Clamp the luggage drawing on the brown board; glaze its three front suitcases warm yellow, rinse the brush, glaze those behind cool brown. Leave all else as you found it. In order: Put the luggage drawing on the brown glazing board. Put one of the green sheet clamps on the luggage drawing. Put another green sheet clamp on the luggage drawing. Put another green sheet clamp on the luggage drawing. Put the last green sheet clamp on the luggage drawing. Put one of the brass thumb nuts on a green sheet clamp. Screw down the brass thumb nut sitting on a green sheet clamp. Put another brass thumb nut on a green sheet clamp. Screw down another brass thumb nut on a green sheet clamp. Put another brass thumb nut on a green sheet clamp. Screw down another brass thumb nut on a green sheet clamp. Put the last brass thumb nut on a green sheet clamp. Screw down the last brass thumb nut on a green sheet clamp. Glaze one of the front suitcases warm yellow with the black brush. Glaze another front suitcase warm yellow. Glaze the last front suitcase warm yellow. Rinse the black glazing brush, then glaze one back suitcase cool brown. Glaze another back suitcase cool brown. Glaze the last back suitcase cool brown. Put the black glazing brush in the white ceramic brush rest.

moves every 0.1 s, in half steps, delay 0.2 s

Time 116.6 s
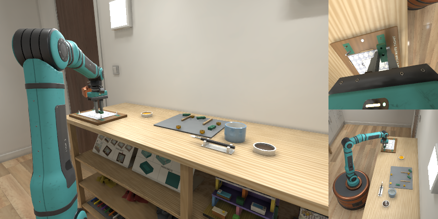C513 R402569527500600500438500422022

R500512497
R500516497
R500520497
R500522497
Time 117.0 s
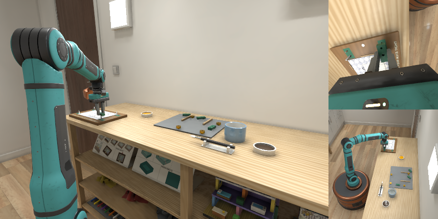C513 R404572525500600500438500422022

R500524497
R500522497
R500518497500498500500
hold
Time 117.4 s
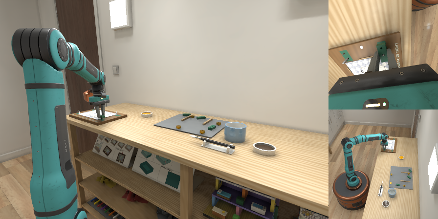C513 R404576525500600500438500422022

hold
hold
R500498497500500500511
hold
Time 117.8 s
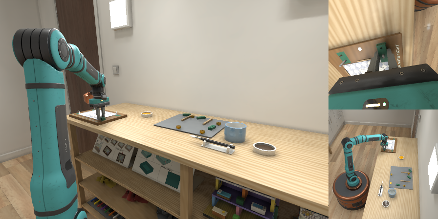C513 R404578525500600500438500421022

hold
hold
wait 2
R500486497
R500472497
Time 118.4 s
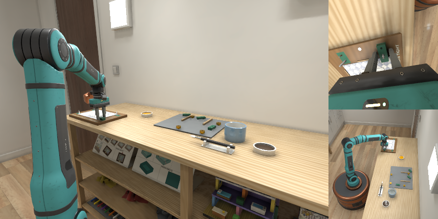C513 R404578525500600500438500421033

R500454497
R501444498
R504450498500502500500
R512464494500504500500
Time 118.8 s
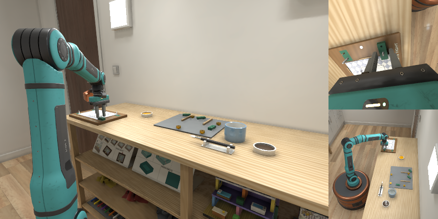C513 R404572525500600500438500421033

R533478488500510500500
R559484480500518500500
R592488471500526500500
R614492465500534500500
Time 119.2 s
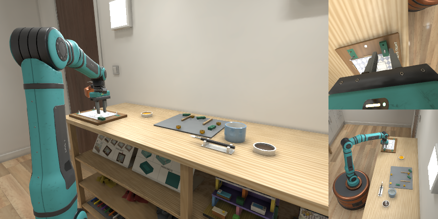C513 R409568524500600500435500424033

R631494460501538498500
R635494458501540498500
R637496458501538498500
R637496458500538500500
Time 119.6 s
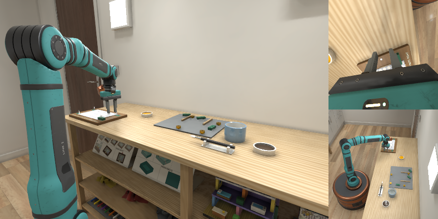C513 R426567519499600500422500437033

R637496458498540499500
R637496458500540497500
R637496458500540497500
R639496457500540497500
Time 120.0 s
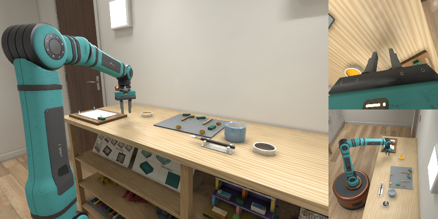C513 R449567512499600500410499456033

R639496457500540497500
R639496457500540497500
R639496459500538497500
R639496459500538500500
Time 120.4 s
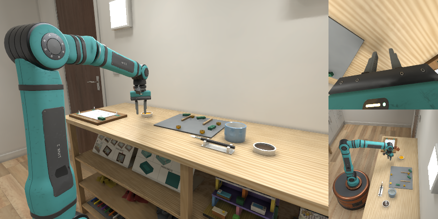C513 R475566505500600500402500481033

R639496459500540500500
R637498458498540499500
R637496458500540497500
R637496458500538497500
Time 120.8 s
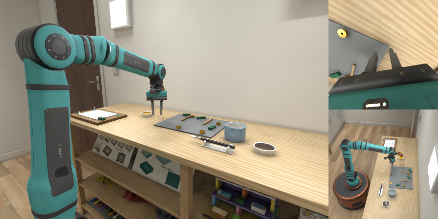C513 R498566498499600500400499504033

R639496459500540497500
R639496459500540497500
R639498459498540499500
R639498457498538499500
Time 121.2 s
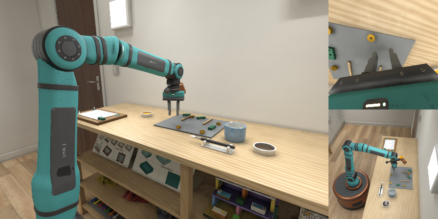C513 R521566492499600500404499527033

R637498458498538499500
R637498458500540497500
R633500460500538497500
R625504464500536497500
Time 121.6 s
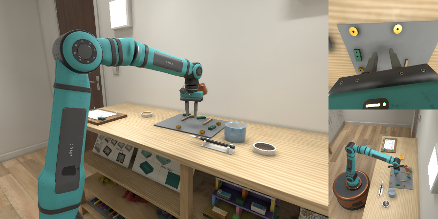C513 R544566485499600500412499548033

R603508469500530500500
R576514478500522500500
R544518486
R521522493500506497500
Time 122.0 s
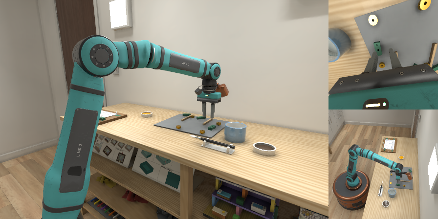C513 R561567480499600500422499562033

R504528498
R500530500
R498522499
hold
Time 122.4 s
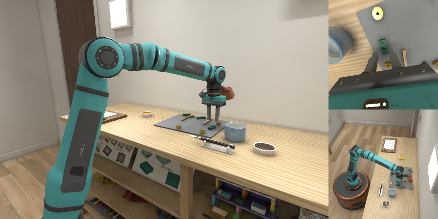C513 R565572479500600500425500566033

R498502499
hold
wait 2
R497498500
hold
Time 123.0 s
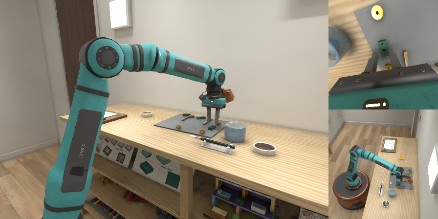C513 R565573479500600500424500566033

R496498502
hold
hold
hold
hold
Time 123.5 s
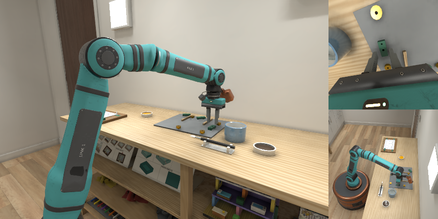C513 R564573479500600500424500566033

R500504500
R500512500
R500524500
R498530499
R498530499
R498524499
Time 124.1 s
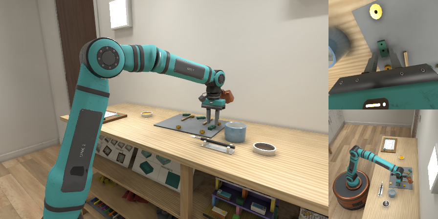C513 R565576479500600500424500566033

hold
hold
hold
R498498499500500500468
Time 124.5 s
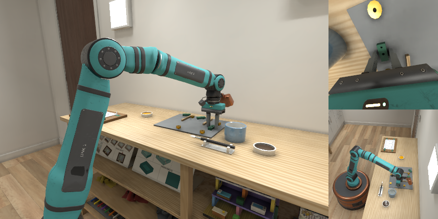C513 R565580479500600500424500566033

hold
hold
hold
hold
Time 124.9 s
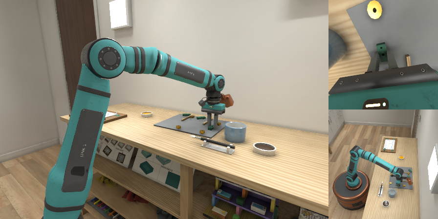C513 R565580479500600500424500566022

hold
R498486499
R494474501500498500500
R481464508500494500500
R464464517500488500500
R434470532500480500500
R410476543500472500500
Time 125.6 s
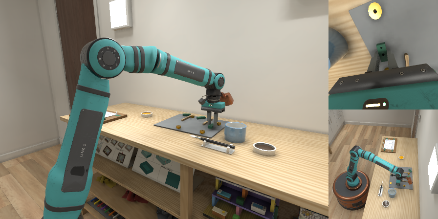C513 R564577479500600500424500565022

R389480553500466500500
R380482558500464500500
R376484560502462501500
R373484561502462501500
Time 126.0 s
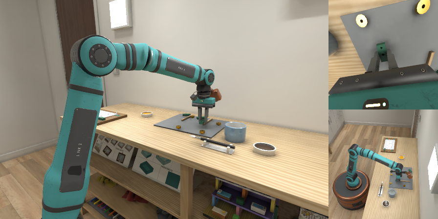C513 R549573487501600500414501551022

R373484561502462501500
R373486561502462501500
R375486562500460503500
R375486562500460503500
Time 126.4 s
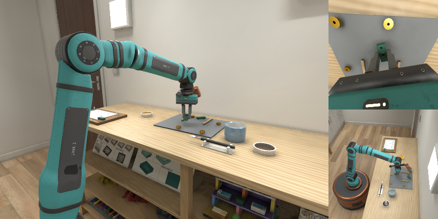C513 R528571498501600500405501530022

R373486561499462502500
R375486559502462501500
R375486559502462501500
R376486560502460501500
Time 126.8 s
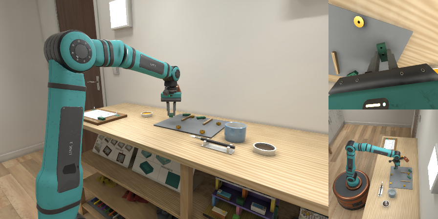C513 R507569508500600499400500508022

R375486562502460501500
R375488562502462501500
R373486561502462501500
R373486561502462501500
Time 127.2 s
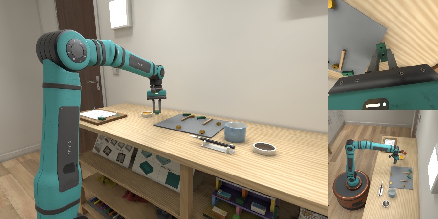C513 R486567519501600500401501485022

R375486562502460501500
R375488562500460503500
R376490560499462502500
R373492561499462502500
